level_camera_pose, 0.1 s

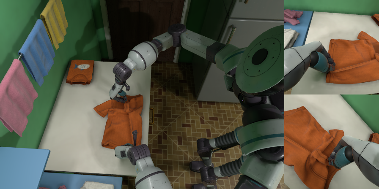R -105 1135 778, 42 91 8, -89 42 -18, 0, tips 19 48 153, 27 61 154, 6 61 155. L -62 1149 465, 23 81 54, 92 -36 14, 0, tips 19 -49 154, 30 -60 154, 6 -63 156. Base. Camera 1963, 1 81 59, 100 -1 0
R474784445542591508411542482000t500500500i500500500m500500500 L484787366523581554592464514000t500500500i500500500m500500500 B500500500

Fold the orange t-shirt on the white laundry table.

Rt505522491i501487494m500495496 Lt503488496i500501499m500503496
